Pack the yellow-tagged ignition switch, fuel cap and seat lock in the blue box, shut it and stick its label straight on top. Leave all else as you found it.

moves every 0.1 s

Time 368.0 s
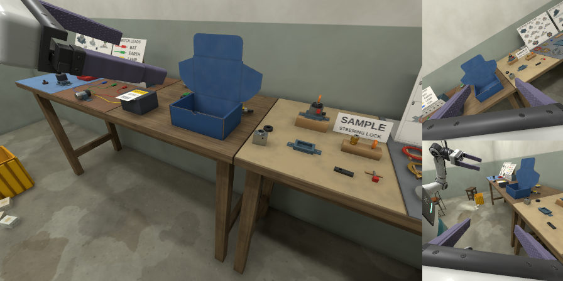C534 R564552274431542558571524566128e615530160 L471516339557537574567532433128e380545280

hold
R500498500 L500498500
R500493500e500493500 L500493500e500493500
R500486500e500485500 L500486500e500485500
R500479500e500480500 L500479500e501480501
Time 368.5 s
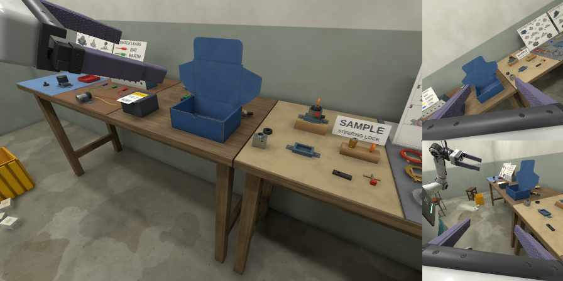C534 R564551274431542558571524566128e615531160 L471515339557537574567532433128e380546281

R500476500e500480500 L500476500e502478502
R500478500e500481500 L500478500e501479502
R500482500e500483500 L500482500e501482501
R500483500e500484500 L500484500e500484500
R500484500e500484500 L500484500e500484500
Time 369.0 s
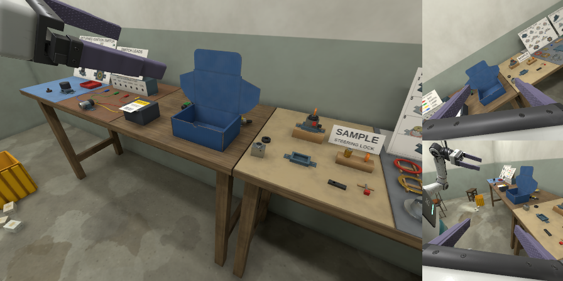C534 R564550274431543558571524566128e615530160 L471514339557537574567532433128e381544282

R500484500e500483500 L500484500e499483499
R500483500e500483500 L500483500e500482499
R500482500e500482500 L500482500e500482500
R500481500e500482500 L500481500e500482500
R500482500e500482500 L500482500e500483500
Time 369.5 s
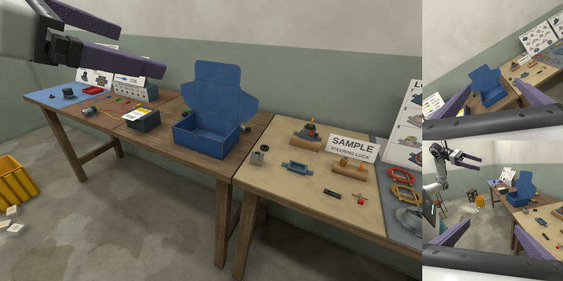C534 R564550274431542558571524566128e615530160 L471514339557537574567532433128e381545281

R500482500e500482500 L500482500e500482500
R500485500e500482500 L500485500e498483498
R500491500e500484499 L500491500e497487496
hold
hold
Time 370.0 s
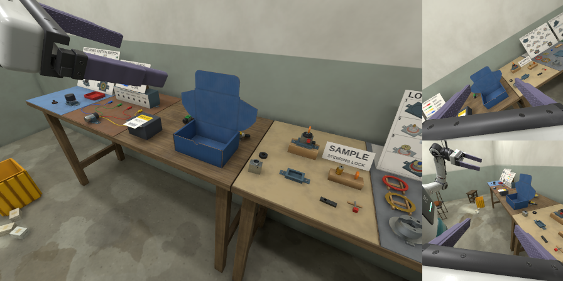C534 R564553274431542559571524566128e615530160 L471517339557537574567532433128e380545280

R500500500
hold
hold
R505499506498500498500 L495507499498499500500
R511499514495500496500 L489516497495497501495
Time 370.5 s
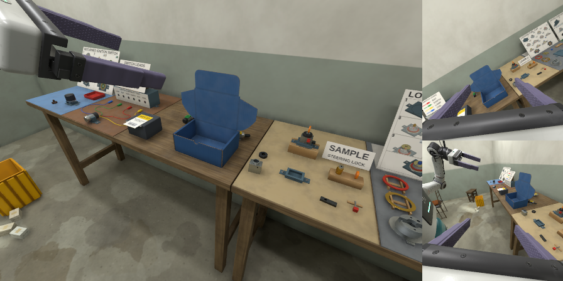C534 R565552276432545557571524566128e616530162 L469519339556538573567530433128e379546280

R520499523492502493500 L480528497492495502500
R529500530490505491486 L473538497489494502482
R532501533491508490500 L468545498486493502500
R532504534494512489472 L467548499484493503489
R527511535496514488500 L469550498483493503500
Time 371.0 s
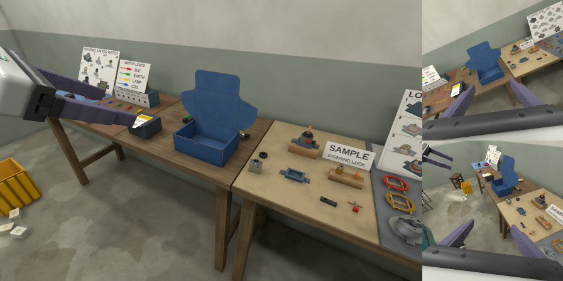C534 R581554293450565557584520551100e627522179 L454541338545558568574518436100e370546264

R520520536498515488500 L471551495482493503500
R515529533498514488500 L474551491483493502500
R512533527498512489500e504487527 L477549488485493501500
R509528518499509492500e501488520 L482541487488494500500
R505519509499506494500e500491511 L488530489491495500500
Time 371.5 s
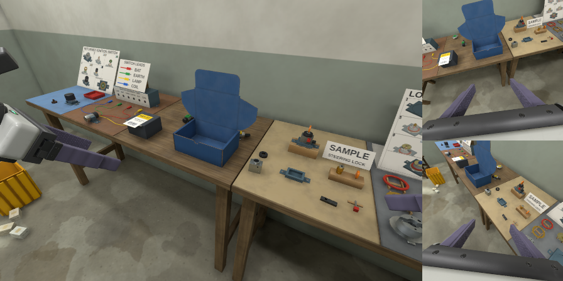C534 R588568307475574562595505531100e631516194 L442566332537575555582502443100e364539248

R502509503 L494515493495497500500
L498505498
hold
hold
B499500501
B493500507
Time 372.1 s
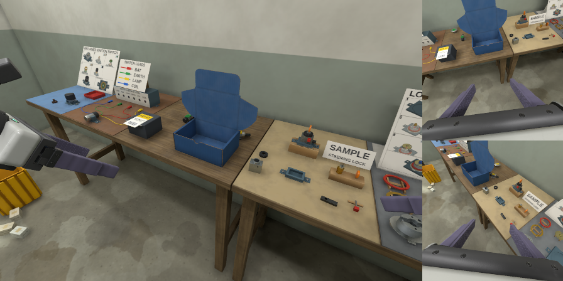C534 R588569307478575562595504530100e630515195 L441569331536577553583501444100e364538247

B482500518
R500499498 B470499532
R499498498 L498498497 B458498544
L498499498500499500500 B448498553
B442497560
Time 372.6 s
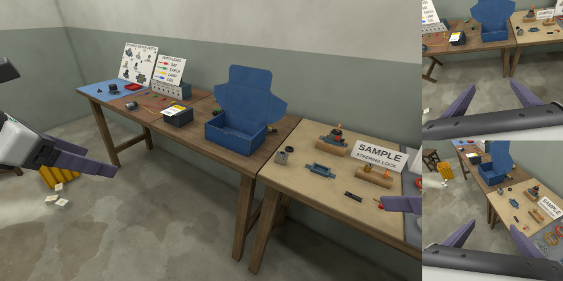C534 R588569307477575562595504530100e631515195 L440569331535577553583500444100e365537252

R499499500 B438496565
B437496566
B439496564
B443497560
R501501500 B450497553
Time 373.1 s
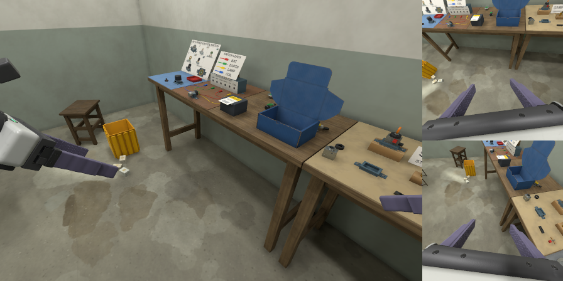C534 R588569308478575562595503530100e631515196 L440568331535577553583500445100e365537252

B459498543
B470499532
R501501501 B482500519
L501501502 B496500509
R501501501 B509500509
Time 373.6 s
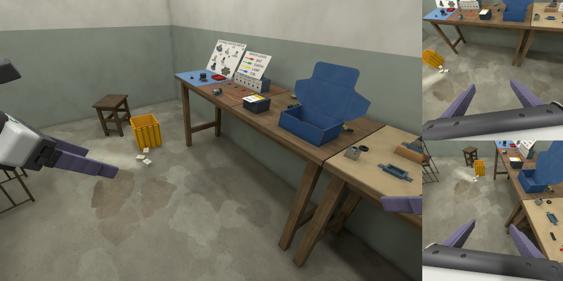C534 R588569308478575563595503530100e630515195 L441568331535577553583501445100e364537246

B522500520
B533501534
R499500502 B544502546
L499501501 B552503555
R499501502 B559503561
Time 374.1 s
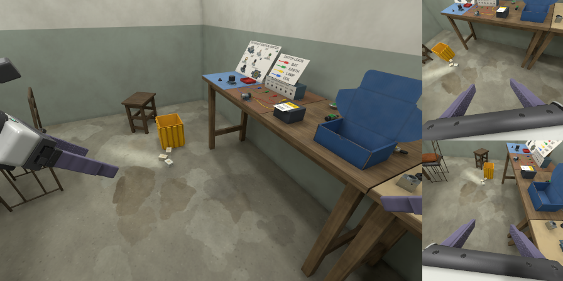C534 R588569308477575562595504530100e629515189 L440568331535577553583501445100e364538246

L499501500 B562504564
B563504565
B560504563
B555503559
B548503551
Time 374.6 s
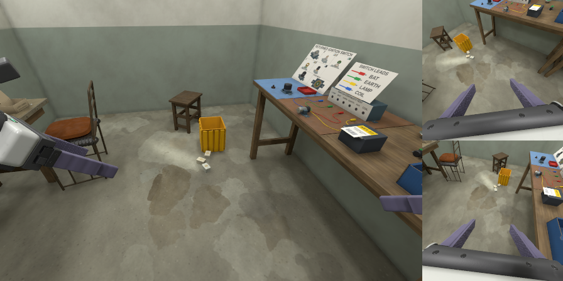C534 R588569308477575562595504530100e630515195 L440569331535577553583500445100e364537245

B539502541
R500499499 B528501529
R501499498 L501499499 B515500516
B506500503
B504500493
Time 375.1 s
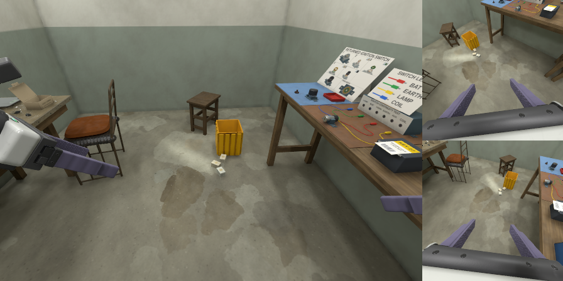C534 R588569307478575562595504530100e630515195 L441569331535577553583500444100e364538246

B509500486
B517499479
R501501501 L501501502 B524499471
L502500502500501500500 B529499464
R501500500 L501500501 B533499457
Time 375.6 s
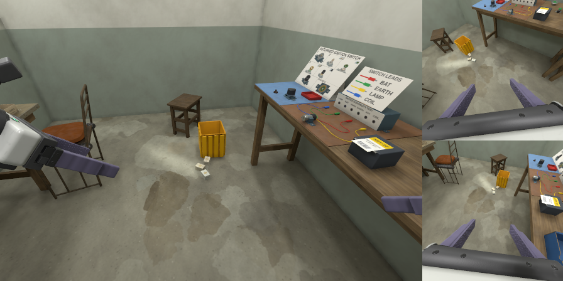C534 R589569307478575562595504530100e630515196 L441568332536577553583500444100e363538243

B538498451
R501501500500501500500 B543498444
B547497439
B551497434
B554497430
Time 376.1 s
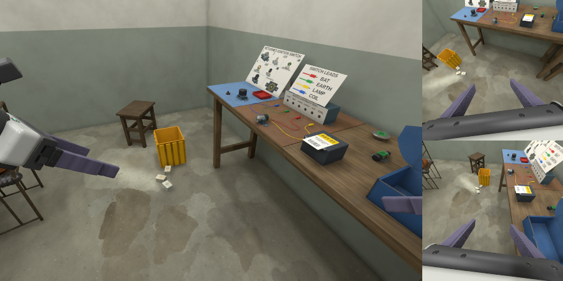C534 R589569307478575563596503529100e630514195 L441569332536577553583500444100e363538240

L501500501 B557496426
R500500500 B559496423
B561495420
R501500499 B562495419
B563495418
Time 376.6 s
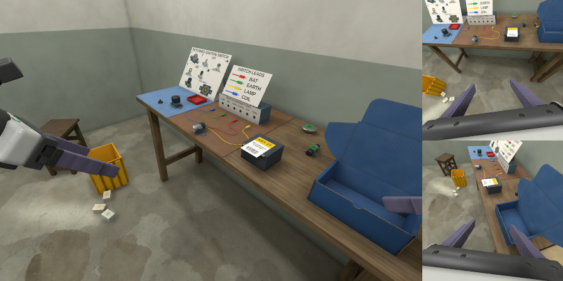C534 R589569307478575563596504529100e630514195 L441569332536577553583500444100e363538239

B563495417
B563495418
B562496419
B560496421
R500500500 B558496424
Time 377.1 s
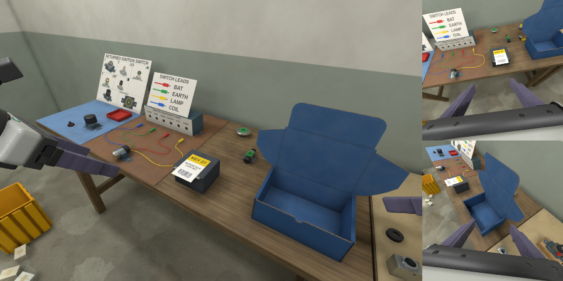C534 R589569307478575563596504529100e630514194 L441569332536577553583500444100e364538247

B556496427
B553496431
B549497436
B545498441
B541498446
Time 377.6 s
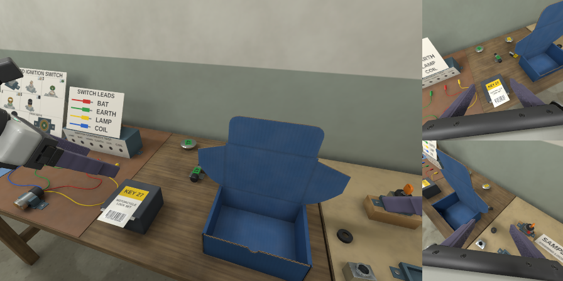C534 R589569307478575563596504529100e630514195 L441569332536577553583500444100e363538242

R499500500 B536498452
L500499499 B531499459
B526500466
B521500474
B515500481
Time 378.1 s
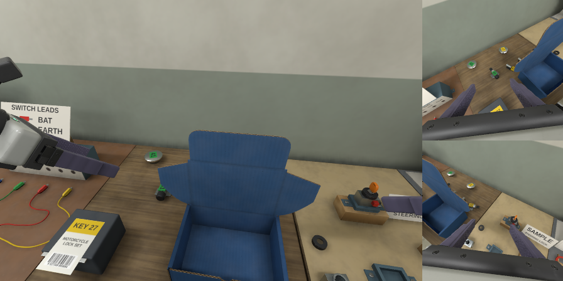C534 R589569307478575563596504529100e630514194 L441569331536577553583500444100e364538247

R500500500 B509500488
L499500499
hold
L499500499
R500500500500499500500
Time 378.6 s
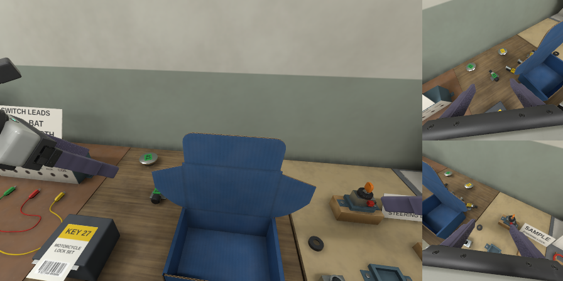C534 R589569307478575563596504529100e630514195 L441569331536577553583501444100e364538246

hold
hold
hold
L502502503498500498500
L504504507495499496500
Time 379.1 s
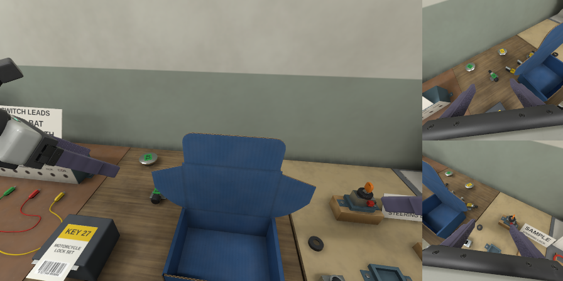C534 R589569307477575563595504530100e630515195 L441569332537577551583498444100e364538247

L508507513491498493500
L511509517488497491497
L514513519486496492500
L516515520485494493500
L519518519484493495492
